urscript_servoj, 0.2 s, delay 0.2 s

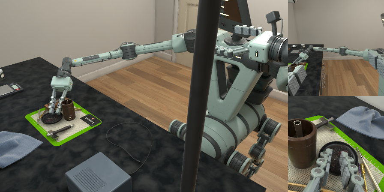R joints 64 57 -54 51 -56 59 -67, 758 -441 34, 65 57 -50, 66 -75 0, 17. L joints 60 43 -7 107 -45 79 -9, 422 121 403, -11 -99 -7, -96 9 25, 116. Torso joints 236. Camera 1125 486 644, -60 -61 -51, -71 70 -1
servoj([1.1138, 0.9891, -0.9414, 0.8846, -0.9852, 1.0215, -1.1729]) # right
rq_move(217) # right
servoj([1.0409, 0.7426, -0.1249, 1.8751, -0.7922, 1.3823, -0.1533]) # left
rq_move(0) # left
set_torso([0.236])

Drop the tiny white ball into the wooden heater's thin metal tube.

servoj([1.1023, 0.9655, -0.9403, 0.8620, -0.9844, 1.0088, -1.1915]) # right
rq_move(229) # right
